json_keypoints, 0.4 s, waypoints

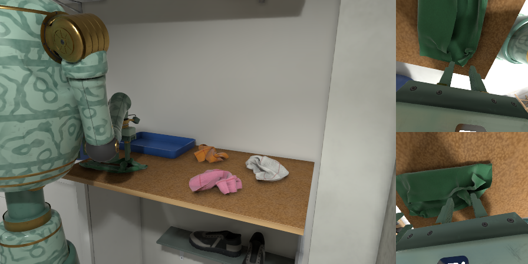R 367 -56 55, 0 1 -100, 10 -100 -1, 41. L 321 112 53, 0 -1 -100, -100 -5 0, 35. Base. Camera -486 -799 440, 87 42 -25, 43 -90 1
{"right": {"points": [367.1, -57.3, 174.6, 364.3, -26.3, 54.8, 370.1, -86.5, 54.4]}, "left": {"points": [320.3, 112.7, 173.3, 293.5, 110.4, 53.2, 348.2, 113.2, 53.5]}, "base": [0.0, 0.0, 0.000]}

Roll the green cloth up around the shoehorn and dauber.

{"right": {"points": [368.7, -57.7, 138.3, 366.0, -26.8, 18.5, 371.2, -87.1, 18.1]}, "left": {"points": [322.3, 109.6, 136.1, 294.8, 109.7, 16.1, 349.6, 109.7, 16.1]}, "base": [0.2, 0.0, 0.000]}
